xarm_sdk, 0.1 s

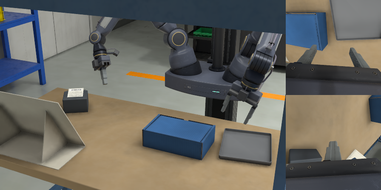R 372 -443 145, 38 38 -84, 42 74 52, 0. L 534 242 180, 11 -31 -94, 10 95 -30, 86. Base. Camera 1926 562 860, -82 -42 -39, -45 89 -1
right.set_servo_cartesian([371.5, -443.4, 145.3, 148.1, 6.8, 146.1])
right.set_gripper_position(0)
left.set_servo_cartesian([534.4, 242.3, 180.4, -162.2, 7.8, 176.8])
left.set_gripper_position(666)
base.move(0.0, 0.0, 0.0)

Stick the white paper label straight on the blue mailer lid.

right.set_servo_cartesian([352.6, -502.5, 142.9, 143.3, 5.6, 139.6])
right.set_gripper_position(3)
left.set_servo_cartesian([535.1, 245.4, 180.8, -161.9, 8.1, 180.1])
base.move(-0.1, -0.2, 0.0)
